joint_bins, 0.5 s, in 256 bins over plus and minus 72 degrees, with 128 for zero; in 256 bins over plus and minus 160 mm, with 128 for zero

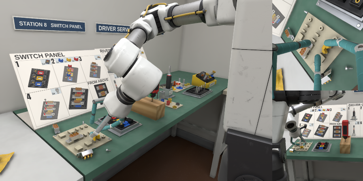R joints 88 24 -115 130 -147 94 121, 452 -60 59, 67 -8 -74, -74 8 -67, 34, tips 0 -23 200, 20 11 200, -20 11 200. Torso joints 375. Camera 32 340 377, 52 -80 -30, -83 -55 4

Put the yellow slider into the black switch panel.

126 128 127 127 126 128 128 49 128 128 128 128 128 128 128 128 128 128
